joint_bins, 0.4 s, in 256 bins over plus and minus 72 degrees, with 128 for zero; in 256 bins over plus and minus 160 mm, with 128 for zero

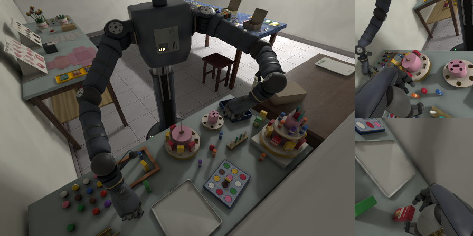R joints 56 38 -56 51 69 -45 -27, 708 -360 74, 8 -15 -98, 88 47 0, 25, tips 15 19 125, 15 75 126, 6 43 74, -10 40 66, -21 39 59. L joints 69 36 -68 75 107 -87 -78, 540 150 194, 0 0 -100, 41 91 0, 24, tips 15 -20 124, 15 -74 125, 7 -43 74, -10 -40 66, -21 -39 59. Torso joints 760. Base. Camera 936 -235 740, -66 21 -73, 35 94 -5

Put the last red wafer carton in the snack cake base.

127 127 128 125 129 130 126 35 128 132 128 128 123 128 128 128 128 128 128 128 128 128 128 128 128 128 128 128 128 128 64 128 128 128 128 128 128 128 128 128 128 128 128 128 128 128 128 128 128 128
